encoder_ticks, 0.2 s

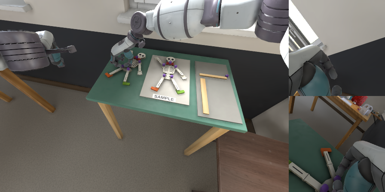R joints 133 17 -114 78 130 -40 -49, 795 137 12, 0 1 -100, 1 100 1, 2, tips 24 41 133, 27 72 135, 9 55 82. L joints 147 73 -119 135 25 -86 100, 688 381 149, 36 22 -91, -79 -45 -42, 8, tips 25 -38 133, 26 -79 136, 9 -54 93. Torso joints 275. Base. Camera 252 1 474, 59 1 -81, 2 -100 0
3559,2236,750,2937,3531,1590,1492,2,24,41,133,27,72,135,9,55,82,3722,2880,691,3587,2336,1069,3182,8,25,-38,133,26,-79,136,9,-54,93,275,0,0,2048

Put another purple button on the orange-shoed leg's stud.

3559,2237,749,2937,3530,1591,1492,4,24,40,133,27,73,135,9,55,82,3722,2880,691,3587,2336,1070,3182,9,25,-38,133,26,-79,136,9,-54,93,275,0,0,2048
